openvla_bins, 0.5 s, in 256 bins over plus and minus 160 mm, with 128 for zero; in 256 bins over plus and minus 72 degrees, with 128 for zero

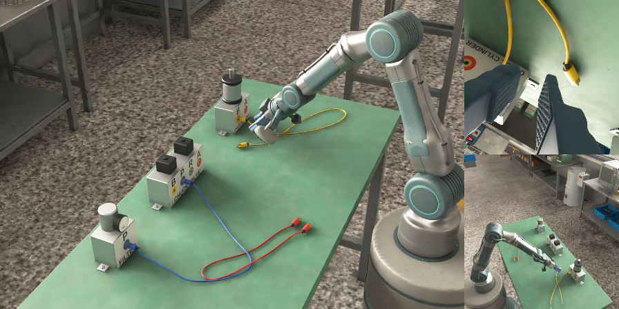R 73 -85 2065, -47 36 80, -40 72 -56, 23. Base. Camera 1180, -1 -82 -57

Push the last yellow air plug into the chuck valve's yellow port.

123 131 130 111 120 107 64 128 128 128
